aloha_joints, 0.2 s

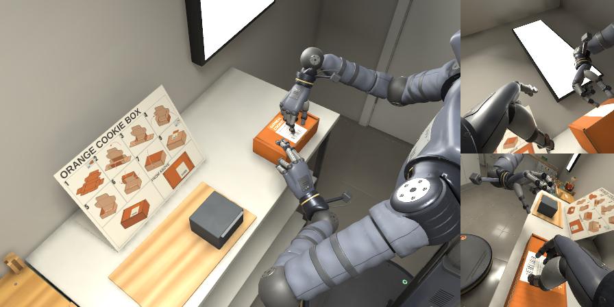R joints 30 28 -23 94 74 -93 -42, 478 -149 950, -20 5 -98, 21 98 1, 23, tips 13 21 125, 15 74 126, 7 43 74, -10 40 66, -22 39 59. L joints 46 42 -110 115 -82 -75 121, 439 38 1002, 83 -44 -34, -30 15 -94, 96, tips 15 13 123, 24 -105 124, 6 -106 125, -10 -40 66, -22 -39 60. Torso joints 793. Base. Camera 156 757 1962, 35 -53 -78, -85 -53 -2
[0.799, 0.730, -1.917, 2.012, -1.439, -1.308, 2.114, 1.00, 0.015, 0.013, 0.123, 0.024, -0.105, 0.124, 0.006, -0.106, 0.125, -0.010, -0.040, 0.066, -0.022, -0.039, 0.060, 0.518, 0.488, -0.405, 1.638, 1.284, -1.630, -0.742, 0.24, 0.013, 0.021, 0.125, 0.015, 0.074, 0.126, 0.007, 0.043, 0.074, -0.010, 0.040, 0.066, -0.022, 0.039, 0.059, 0.793, 0.000, 0.000, 0.000]

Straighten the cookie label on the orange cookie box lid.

[0.798, 0.728, -1.917, 2.010, -1.439, -1.308, 2.114, 1.00, 0.015, 0.013, 0.123, 0.024, -0.105, 0.124, 0.006, -0.106, 0.125, -0.010, -0.040, 0.065, -0.021, -0.039, 0.059, 0.471, 0.558, -0.315, 1.706, 1.322, -1.621, -0.664, 0.32, 0.015, 0.013, 0.124, 0.015, 0.080, 0.125, 0.007, 0.043, 0.074, -0.010, 0.040, 0.066, -0.021, 0.039, 0.059, 0.793, 0.000, 0.000, -0.001]
